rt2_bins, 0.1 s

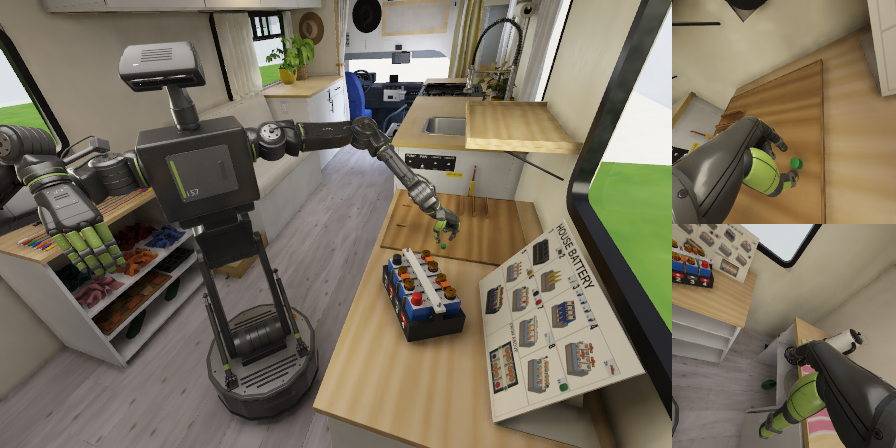R 380 -210 382, 0 -1 -100, 92 39 0, 96, tips 15 -12 123, 21 106 124, 4 106 125, -13 107 122, -28 104 102. L 364 698 51, -1 0 -100, -23 -97 0, 19, tips 15 -23 125, 15 -71 125, 6 -43 74, -10 -40 66, -22 -39 60. Base. Camera 996 12 726, -76 33 -56, 43 90 -7

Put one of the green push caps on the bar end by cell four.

0 128 128 128 128 128 128 0 128 128 128 128 128 128 128 128 128 128 128 128 128 128 128 128 128 122 128 128 128 204 128 128 128 128 128 128 128 128 128 128 128 128 128 128 128 128 128 128
